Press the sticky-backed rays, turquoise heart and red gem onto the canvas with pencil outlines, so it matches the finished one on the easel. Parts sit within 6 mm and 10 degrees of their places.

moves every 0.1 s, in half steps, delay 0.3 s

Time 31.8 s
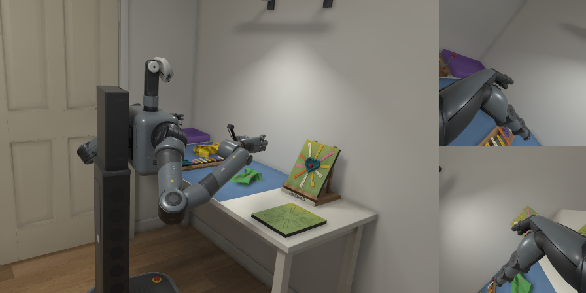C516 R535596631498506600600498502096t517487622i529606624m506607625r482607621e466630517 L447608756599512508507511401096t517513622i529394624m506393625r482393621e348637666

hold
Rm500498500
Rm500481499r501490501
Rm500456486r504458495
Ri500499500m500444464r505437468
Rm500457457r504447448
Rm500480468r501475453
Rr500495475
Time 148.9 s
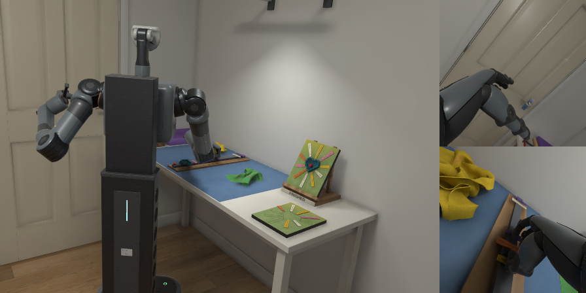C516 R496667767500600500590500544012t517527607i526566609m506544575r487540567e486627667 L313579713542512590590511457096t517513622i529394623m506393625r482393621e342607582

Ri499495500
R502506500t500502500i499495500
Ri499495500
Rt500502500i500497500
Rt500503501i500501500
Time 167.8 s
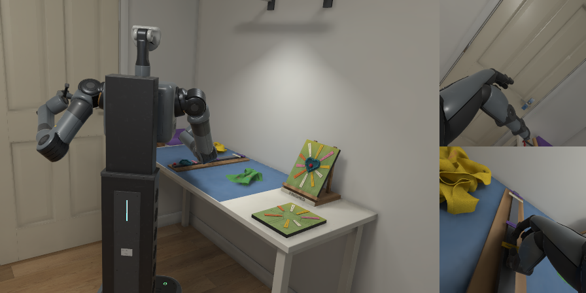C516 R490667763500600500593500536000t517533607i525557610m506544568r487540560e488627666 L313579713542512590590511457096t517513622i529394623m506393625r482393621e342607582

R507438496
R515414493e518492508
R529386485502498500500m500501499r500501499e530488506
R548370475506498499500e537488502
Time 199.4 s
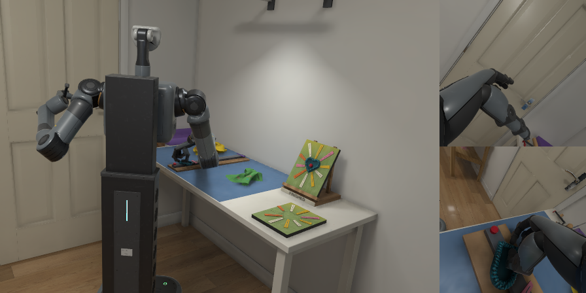C516 R451666744500600500407500537002t518532608i525556609m506544575r487540567e492630655 L313579713542512590590511457096t517513622i529394623m506393625r482393621e342607582

R500500500500498500500t501510495i499491493m500500497r500500497
Rt501512495i499489493
R500500500t502512495i499488493m500500497r500500497
Rm500500497r500500497
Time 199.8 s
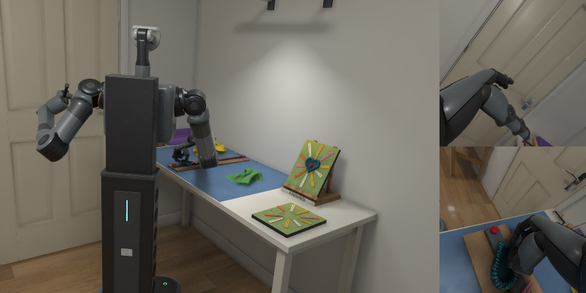C516 R451666744500600500407500537000t517533607i525554609m506544574r487540565e492630655 L313579713542512590590511457096t517513622i529394623m506393625r482393621e342607582

Ri499488492m500500497
Rt502512495m500500497r500500497
R500496500
R500490500m500500497r500500497
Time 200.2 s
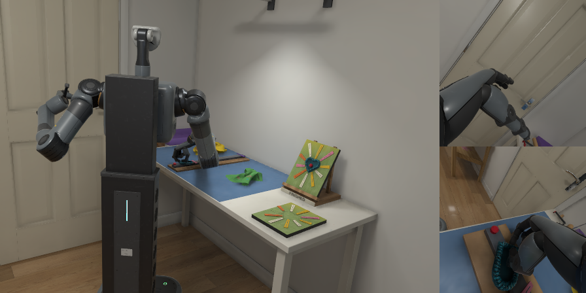C516 R451666744500600500407500537000t517533607i525554609m506544570r487540562e492630655 L313579713542512590590511457096t517513622i529394623m506393625r482393621e342607582

R503482497
R510478492m500500497r500501498
R526474480504500501500
R545470463511500502500e517506449
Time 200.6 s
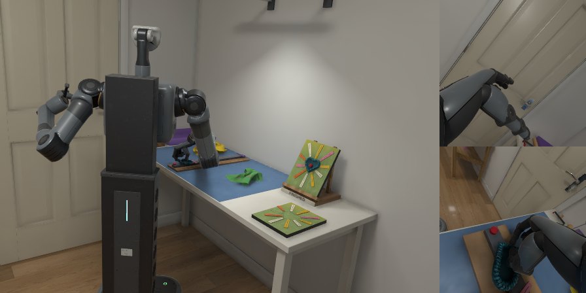C516 R451664744500600500407500536000t517534607i525554609m506544567r487540559e492630655 L313579713542512590590511457096t517513622i529394623m506393625r482393621e342607582

R565470444521500501500m500501498r500501499e521508413
R584472426535500502500e522502370
R590476416547498500500e513492341
R593480411554498492500e494478329
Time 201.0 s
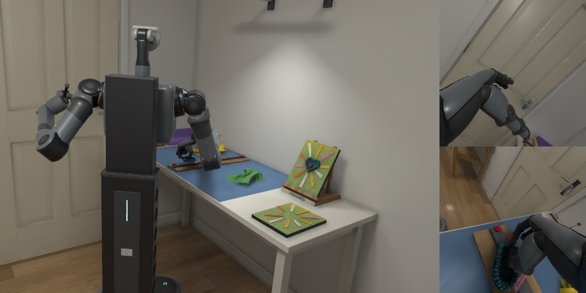C516 R461658736499600508407496537000t517534607i525554609m506544565r487541557e496631644 L313579714542512590590510457096t517513622i529394623m506393625r482393621e342607582

R591484412552500486500e477466335
R590488410545504480500e463454346
R590490410529506475500e465448375
R594492409510506473500e478444402
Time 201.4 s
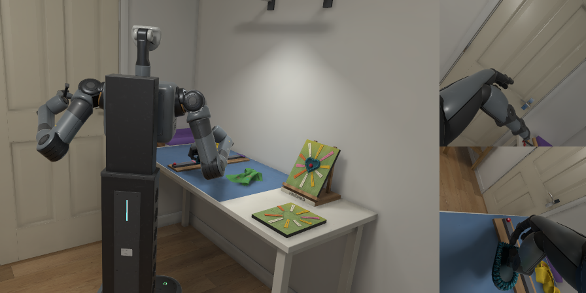C516 R481653719504590544406488533000t517534607i525554609m506545563r487542557e495627609 L313579713542512590590511457096t517513622i529394623m506393625r482393621e342607582

R595492411496508472500e491444424
R593494411486510473500e498446437
R590494408482510473500
R589496406480510474500
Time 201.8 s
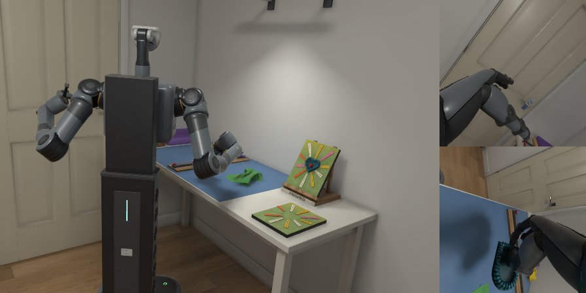C516 R501650700524581553407503537000t517534607i525554609m506545563r487542557e490615587 L313579713542512590590511457096t517513622i529394623m506393625r482393621e342607582

R588498406476510477500
R588498406474510477500e482476475
R587500404473510479500e458510495
R582502401472512484500e460520505
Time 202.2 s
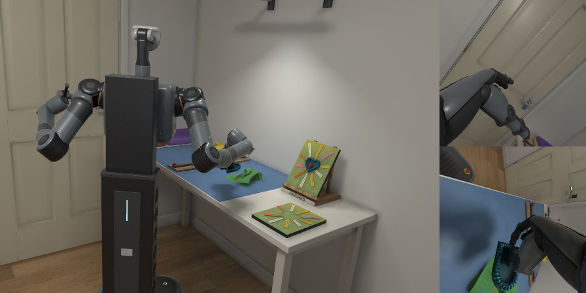C516 R521649679542582539413526541000t517534607i525554609m506545563r487542557e490603576 L313579713542512590590511457096t517513622i529394623m506393625r482393621e342607582

R580504400470512486500e485500497
R581506398471510488500e512468481
R581508396471508498500e536454478
R579510394473508514500
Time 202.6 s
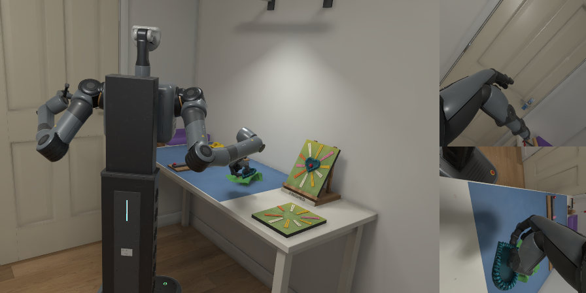C516 R539649657555581519420545540000t517534607i525554609m506545563r487542557e484604574 L313579713542512590590511457096t517513622i529394623m506393625r482393621e342607582

R579510394476506532500
R577510396484504547500
R574510399491502551500
R568514401497500552500
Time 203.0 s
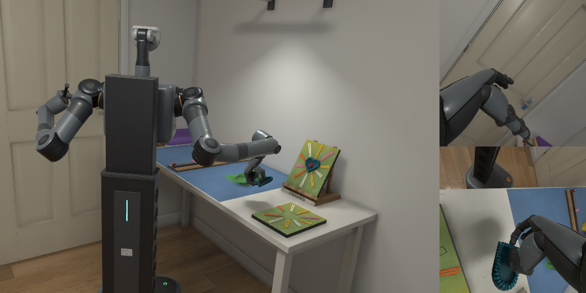C516 R556651634547588500417544535000t517534607i525554609m506545563r487542557e494596572 L313579713542512590590511457096t517513622i529394623m506393625r482393621e342607582

R562518404502500545500
R552520412504502534500
R541524425503500522500
R528526442501500512500
